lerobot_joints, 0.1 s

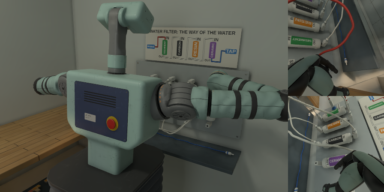R joints 49 85 -37 135 73 -70 42, 452 -245 1082, 37 -22 -90, 73 67 13, 27, tips 13 12 104, 12 66 105, 5 37 62. L joints 15 79 -19 124 67 -64 9, 443 355 961, 31 41 -86, -68 73 10, 27, tips 13 -12 104, 13 -66 105, 6 -37 62. Torso joints 290. Camera -618 -493 1433, 82 49 -28, 52 -86 1
{"right_j1.pos": 49.0, "right_j2.pos": 85.0, "right_j3.pos": -37.3, "right_j4.pos": 135.4, "right_j5.pos": 73.4, "right_j6.pos": -69.5, "right_j7.pos": 42.2, "right_grip.pos": 33, "right_thumb_x.pos": 12.9, "right_thumb_y.pos": 12.0, "right_thumb_z.pos": 104.4, "right_index_x.pos": 12.5, "right_index_y.pos": 66.2, "right_index_z.pos": 105.3, "right_middle_x.pos": 5.0, "right_middle_y.pos": 36.9, "right_middle_z.pos": 62.0, "left_j1.pos": 14.7, "left_j2.pos": 78.8, "left_j3.pos": -19.3, "left_j4.pos": 124.3, "left_j5.pos": 67.4, "left_j6.pos": -63.6, "left_j7.pos": 8.7, "left_grip.pos": 33, "left_thumb_x.pos": 13.0, "left_thumb_y.pos": -12.2, "left_thumb_z.pos": 104.2, "left_index_x.pos": 12.7, "left_index_y.pos": -66.5, "left_index_z.pos": 105.3, "left_middle_x.pos": 5.7, "left_middle_y.pos": -37.0, "left_middle_z.pos": 62.0, "t1.pos": 289.5}

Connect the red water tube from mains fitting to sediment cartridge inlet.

{"right_j1.pos": 44.7, "right_j2.pos": 81.0, "right_j3.pos": -40.4, "right_j4.pos": 131.4, "right_j5.pos": 64.1, "right_j6.pos": -71.4, "right_j7.pos": 46.1, "right_grip.pos": 34, "right_thumb_x.pos": 12.8, "right_thumb_y.pos": 12.0, "right_thumb_z.pos": 104.4, "right_index_x.pos": 12.9, "right_index_y.pos": 66.3, "right_index_z.pos": 105.3, "right_middle_x.pos": 5.0, "right_middle_y.pos": 37.1, "right_middle_z.pos": 61.6, "left_j1.pos": 11.8, "left_j2.pos": 73.9, "left_j3.pos": -20.1, "left_j4.pos": 123.8, "left_j5.pos": 58.3, "left_j6.pos": -65.7, "left_j7.pos": 15.1, "left_grip.pos": 34, "left_thumb_x.pos": 13.3, "left_thumb_y.pos": -11.8, "left_thumb_z.pos": 104.8, "left_index_x.pos": 13.0, "left_index_y.pos": -66.5, "left_index_z.pos": 105.5, "left_middle_x.pos": 5.7, "left_middle_y.pos": -36.3, "left_middle_z.pos": 61.2, "t1.pos": 289.4}
